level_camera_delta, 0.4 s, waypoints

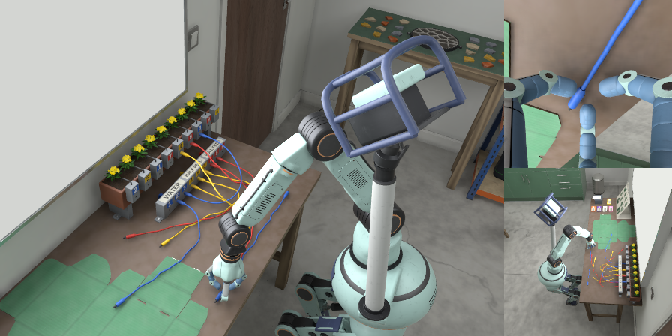R 14 1217 826, -7 99 -12, 86 0 -51, 27, tips 0 -22 133, 19 11 133, -19 10 132. Base. Camera 1228, 5 65 75, 100 -8 0

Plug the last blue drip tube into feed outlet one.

R500512499500500500501t500500500i500500500m500500500 B500500500
